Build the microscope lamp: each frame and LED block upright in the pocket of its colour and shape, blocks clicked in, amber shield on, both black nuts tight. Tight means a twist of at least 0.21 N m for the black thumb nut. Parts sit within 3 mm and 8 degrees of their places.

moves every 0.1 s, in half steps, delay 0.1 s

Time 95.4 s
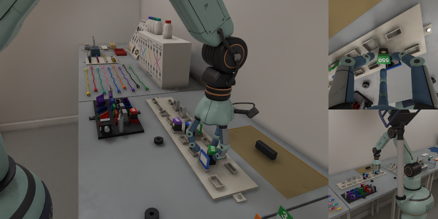C526 R531586369500600500439500421046t500469647i527516646m473516646e474462347

hold
hold
Rt500505499i497498500
Rt500506499i495496500
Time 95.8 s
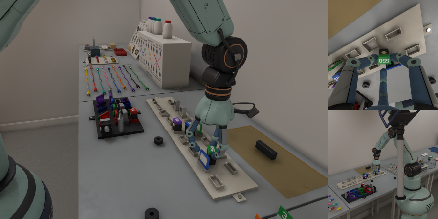C526 R531586369500600500439500421036t500479647i522513647m473516646e474462347

Rt500507498i494494499
Rt500508497i492493497
Rt500508497i491491496
Rt500509496i490490495
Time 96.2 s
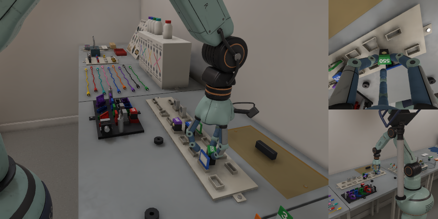C526 R531586369500600500439500421034t500481647i521513648m473516646e474462347

Ri490488494
hold
hold
R500476500
